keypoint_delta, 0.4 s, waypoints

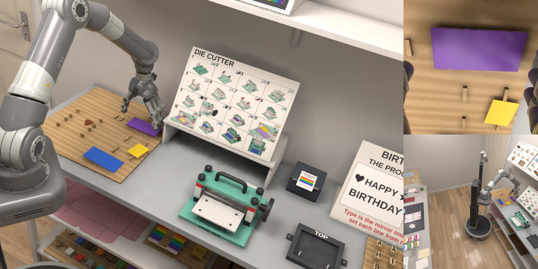R -115 928 1302, 1 100 -1, 90 -1 -43, 144, tips 0 -84 178, 30 86 179, 0 84 180, -30 86 180. Camera 1011, 9 60 79, 99 -15 0

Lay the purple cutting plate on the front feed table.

R504500498496500501505500499t500498499i500500499m500502500r500501500
